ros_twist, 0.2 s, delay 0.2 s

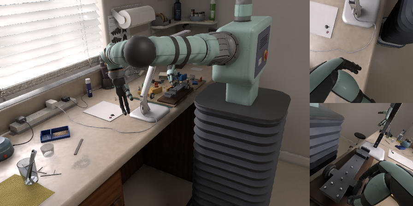R 390 -160 47, -38 -1 -92, 1 100 -1, 25, tips 13 13 105, 12 66 106, 5 36 60. L 300 398 171, -71 41 -57, -49 29 82, 81, tips 13 10 103, 18 -89 104, 3 -90 105. Base. Camera -273 1112 612, 49 -76 -43, -85 -52 -4

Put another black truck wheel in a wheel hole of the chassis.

right_twist: {linear: {x: 0.033, y: 0.080, z: 0.088}, angular: {x: 0.01, y: -0.29, z: 0.17}}
right_gripper: {position: 0.030}
right_thumb: {thumb_x: 0.000, thumb_y: -0.008, thumb_z: 0.000}
right_index: {index_x: 0.000, index_y: 0.009, index_z: 0.000}
right_middle: {middle_x: 0.000, middle_y: 0.000, middle_z: 0.000}
left_twist: {linear: {x: 0.000, y: -0.002, z: 0.001}, angular: {x: 0.00, y: 0.00, z: 0.00}}
left_gripper: {position: 0.081}
left_thumb: {thumb_x: 0.000, thumb_y: 0.000, thumb_z: 0.000}
left_index: {index_x: 0.000, index_y: 0.000, index_z: 0.000}
left_middle: {middle_x: 0.000, middle_y: 0.000, middle_z: 0.000}
cmd_vel: {linear: {x: 0.000, y: 0.000}, angular: {z: 0.00}}
